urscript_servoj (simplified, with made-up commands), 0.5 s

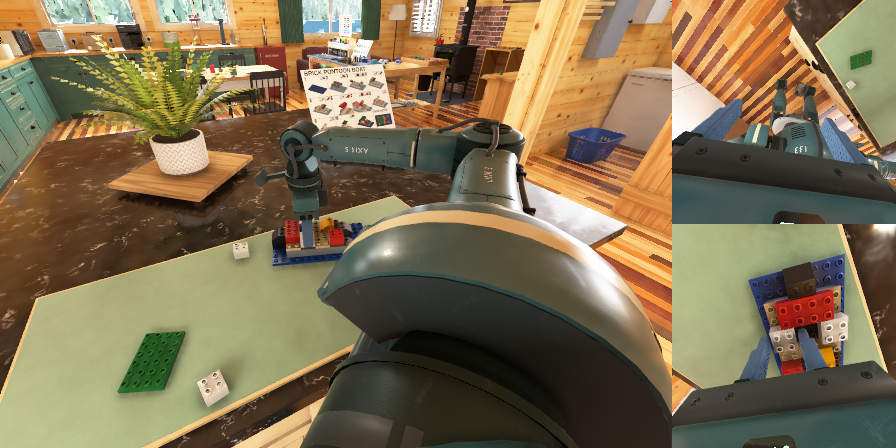R joints 84 93 -87 100 -90 87 -27, 356 -521 64, 0 0 -100, 56 -83 0, 40. L joints 163 29 -115 82 -31 115 -128, 312 164 487, 0 0 -100, 0 -100 0, 110. Torso joints 433. Base. Head -64 35. Camera 68 -79 459, 36 -73 -57, -90 -44 0
right: servoj([1.4646, 1.6150, -1.5210, 1.7426, -1.5734, 1.5150, -0.4662])
right: rq_move(163)
left: servoj([2.8440, 0.5134, -2.0028, 1.4234, -0.5353, 2.0055, -2.2385])
left: rq_move(0)
set_torso([0.433])
set_base([0.000, 0.000, 0.0000])
set_head([-1.1123, 0.6112])

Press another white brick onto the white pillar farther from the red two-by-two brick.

right: servoj([1.4832, 1.6135, -1.4679, 1.8565, -1.5601, 1.5833, -0.4089])
right: rq_move(149)
left: servoj([2.8439, 0.5145, -2.0031, 1.4255, -0.5356, 2.0043, -2.2382])
set_base([0.000, 0.000, 0.0004])
set_head([-1.1113, 0.6111])
